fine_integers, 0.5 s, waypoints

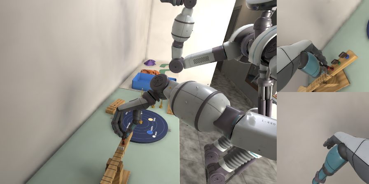R 705 -168 789, 76 65 -6, 65 -76 5, 119, tips 21 -14 152, 30 130 154, 6 130 155. L 633 472 188, 2 43 -90, -100 -5 -5, 2, tips 21 -47 152, 33 -69 154, 9 -70 154. Base. Camera 484 997 624, 18 -90 -41, -97 -24 10
70465,-16830,78942,-18663,-7449,-17998,11900,2141,-1362,15191,2992,12962,15359,580,13029,15450,63260,47178,18776,-20279,19006,4033,219,2123,-4688,15241,3341,-6882,15441,904,-7012,15369,0,0,0

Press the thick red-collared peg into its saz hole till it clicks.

70439,-16833,78952,-18661,-7449,-18000,11900,2125,-1353,15192,2996,12954,15362,572,13023,15453,63166,47176,17581,-20345,18865,3969,0,2424,-6905,14343,3090,-5622,14951,793,-5897,14882,-5,0,0
